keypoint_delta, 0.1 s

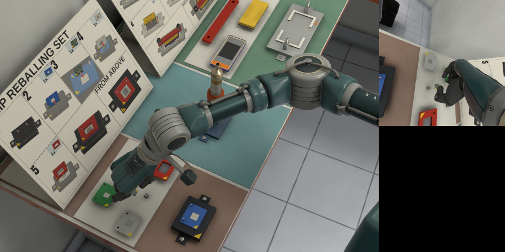R -127 1083 585, -4 98 20, -82 8 -56, 13, tips 17 27 106, 17 66 108, 6 43 75, -10 40 66, -21 40 60. Base. Camera 1900, 0 82 58, 100 0 0

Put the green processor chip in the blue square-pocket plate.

R499500515489504484504502480t500500500i500500499m500501500r500500499l500499500 B500500500
